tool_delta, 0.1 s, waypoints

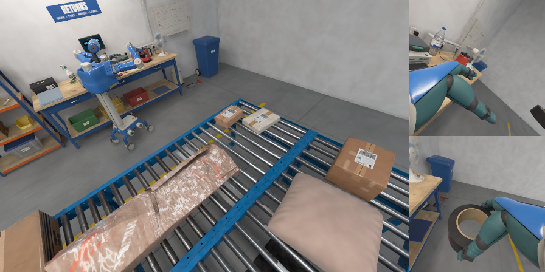R -1014 784 2610, -16 91 39, 93 1 36, 96, tips 15 -14 121, 21 112 120, 4 108 125. L -1391 799 2715, 98 18 -2, -2 1 -100, 96, tips 15 12 123, 21 -106 124, 4 -106 125. Base. Camera 2012, -7 69 72, 99 10 0

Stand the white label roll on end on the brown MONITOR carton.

R499492495500500499498t499508501i500492503m501491501 L502505495500501500500 B525507477
